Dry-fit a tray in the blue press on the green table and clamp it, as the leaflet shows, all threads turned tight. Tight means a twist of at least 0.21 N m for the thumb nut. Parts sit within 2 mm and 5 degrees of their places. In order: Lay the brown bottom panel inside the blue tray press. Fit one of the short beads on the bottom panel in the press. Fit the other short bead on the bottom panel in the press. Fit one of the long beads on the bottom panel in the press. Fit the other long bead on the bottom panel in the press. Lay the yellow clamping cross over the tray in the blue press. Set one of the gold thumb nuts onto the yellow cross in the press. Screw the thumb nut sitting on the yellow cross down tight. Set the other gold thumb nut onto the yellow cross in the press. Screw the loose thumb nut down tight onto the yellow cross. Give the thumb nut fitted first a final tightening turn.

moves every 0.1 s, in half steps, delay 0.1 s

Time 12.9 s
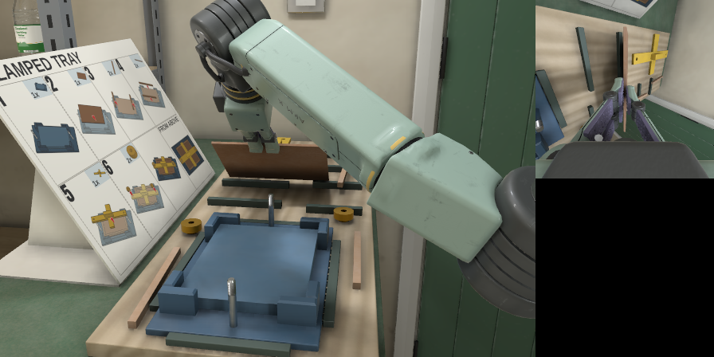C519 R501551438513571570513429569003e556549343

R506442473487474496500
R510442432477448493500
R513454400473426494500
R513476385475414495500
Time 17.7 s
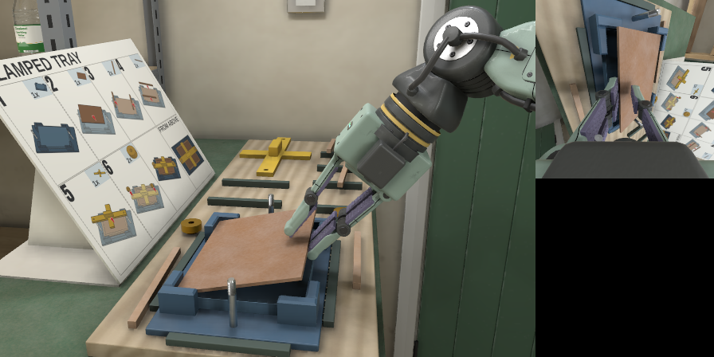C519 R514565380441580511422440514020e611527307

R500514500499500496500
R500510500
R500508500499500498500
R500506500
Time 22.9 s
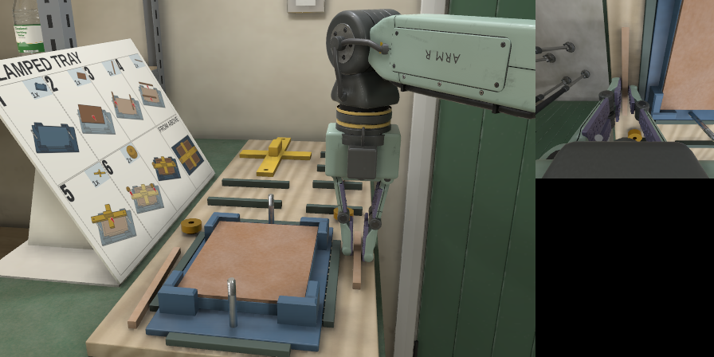C519 R531575395500600500402500518010e583519321

hold
hold
hold
hold
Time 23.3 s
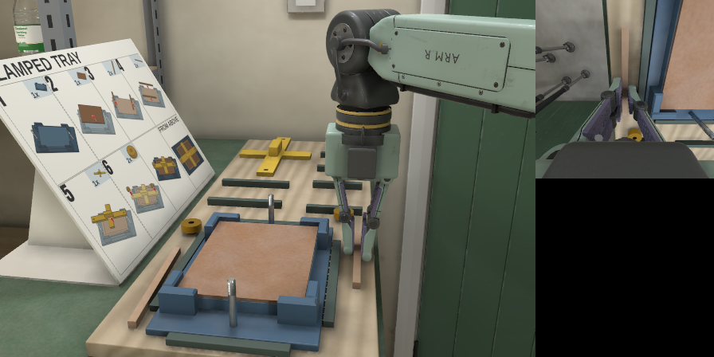C519 R531575395500600500402500518008e582519321

R500486500
R497468497500496500500
R482444484500480500500
R465434471500460500500
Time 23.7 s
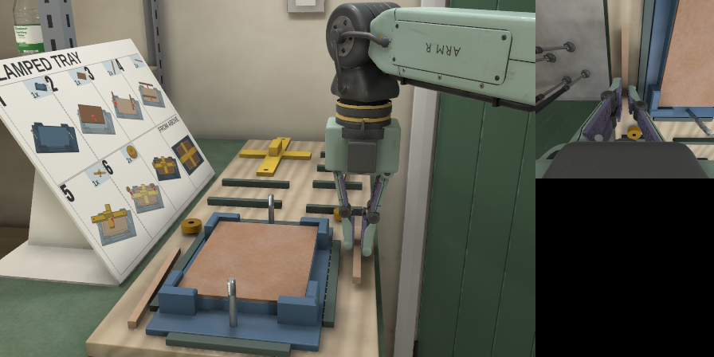C519 R531572395500600500401500517008e583518322

R441452453498436499500
R425480442498416499500
R419500434500408500500
R419502434499408502500e483510508
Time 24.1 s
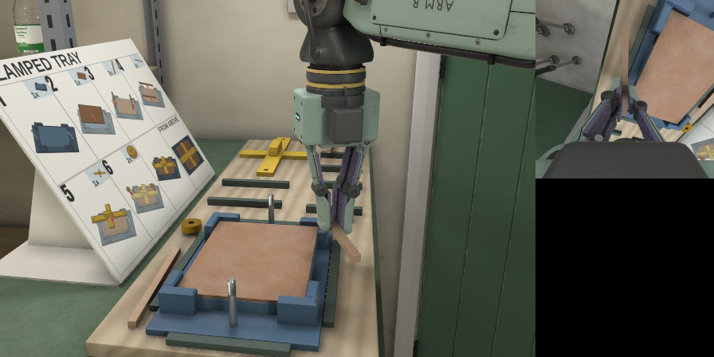C519 R520562387501600500403501475008e583511324

R417504434499408502500e474518509
R415506433498408501500e470510516
R419506434498410501500
R428504441498418501500
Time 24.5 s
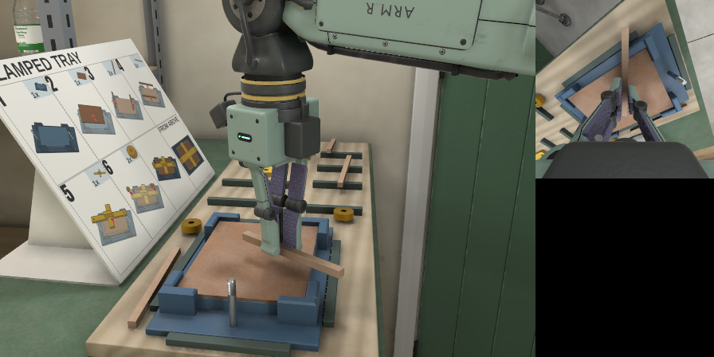C519 R503563373501600501438501421008e579513327

R446504457498440501500
R464504473498462501500
R483502487499480502500
hold
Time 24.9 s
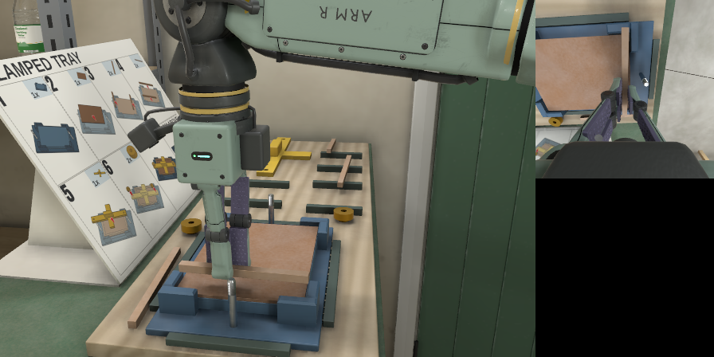C519 R491563364501600500479500402008e574513331

hold
hold
hold
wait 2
R500510500
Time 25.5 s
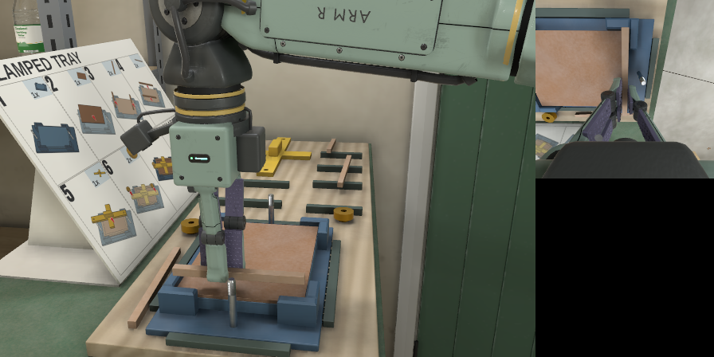C519 R490563363500600500482500402008e574513331

R502520501498500501500
R500522500
R501516498
R499510498
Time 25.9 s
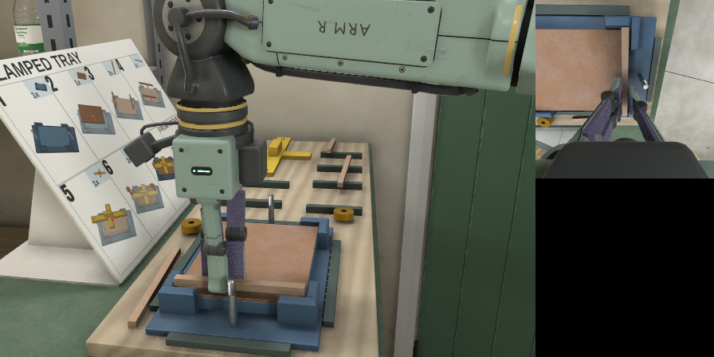C519 R490567363500600499482499402008e574514330

R499508498
hold
hold
hold
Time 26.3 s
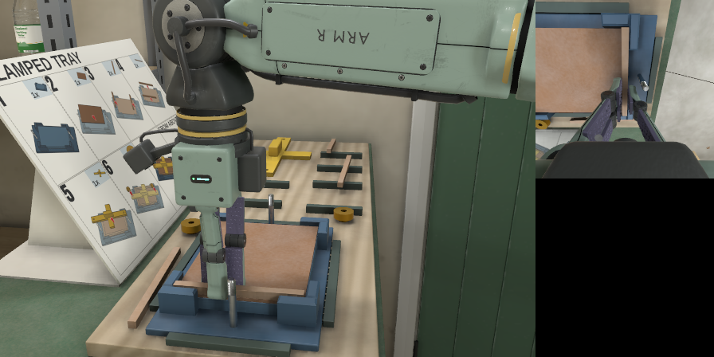C519 R490568363500600499482499402008e574514330

R501500498500500500510
R501500498500500500507
hold
hold
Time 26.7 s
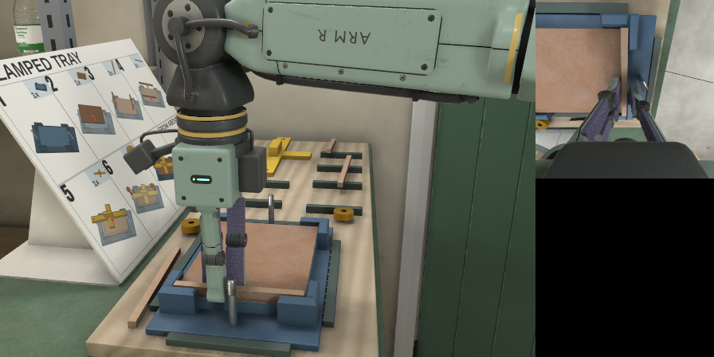C519 R490568363500600499482499402015e574514330

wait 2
R500484500
R503466505500502500503
R509442528500508500500
R516434557500518500500
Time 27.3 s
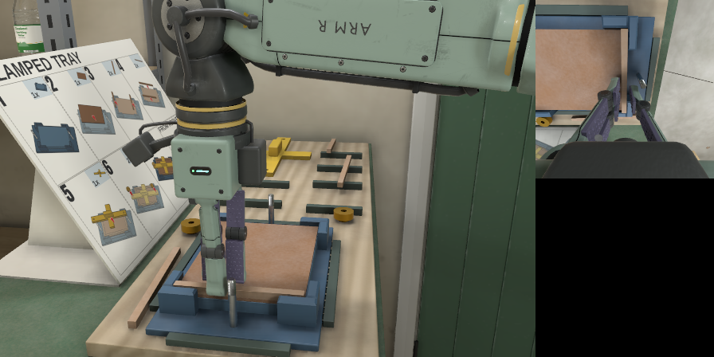C519 R490565363500600499482499402015e574513330

R527456591498528499500
R532486616498534499500
R537506628498536499500
R539508630498538499500e466510532
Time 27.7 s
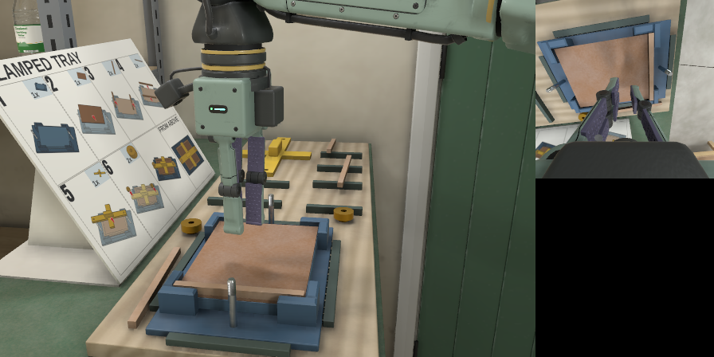C519 R496556383500600498462498408018e571507337

R537506628498538499500e456522535
R537508628498538499500e453518545
R539508630498538499500
R538508626499538498500
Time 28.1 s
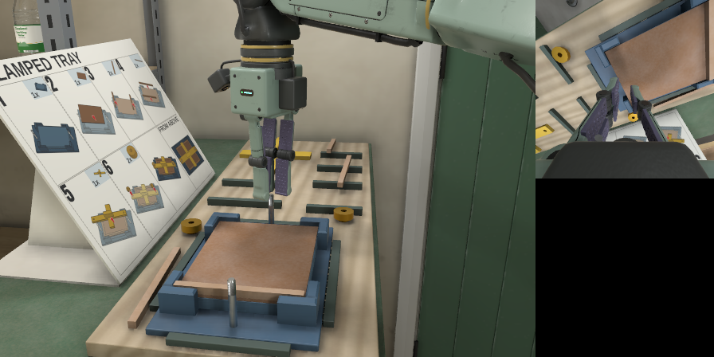C519 R504557407499600497441497420018e565510343

R537506628499538498500
R539508630498538499504
R539508630498538499500
R538508626499536498500
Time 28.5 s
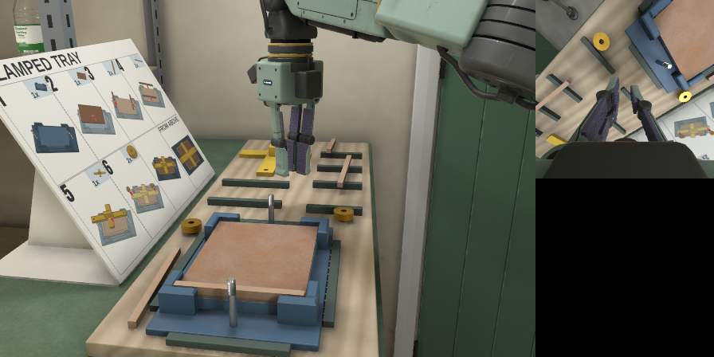C519 R513559436498600494419495441020e554510362

R537508628499538498500
R539508630499538498500
R538508626498538499500
R539508628498538499500
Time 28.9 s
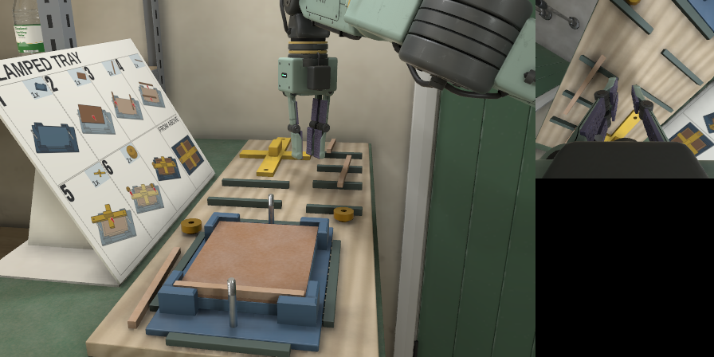C519 R521561463499600493406496465022e548511384

R539508630497538497500
R537508628497538497500
R539508628499538498500
R536508623498536499500
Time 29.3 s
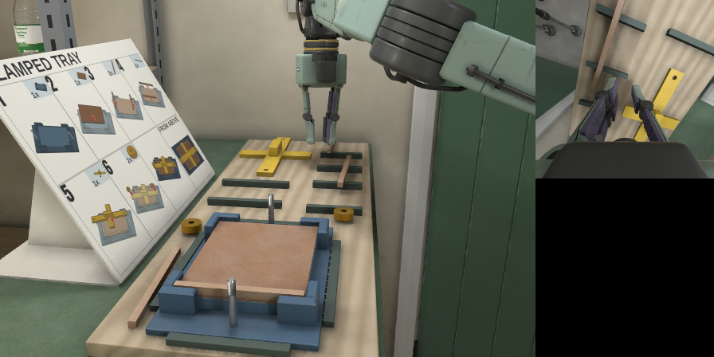C519 R528562486499600491401498489022e547513404

R536506619499536498500
R532506610499532498500
R524506582500524500500
R514504552502516501500
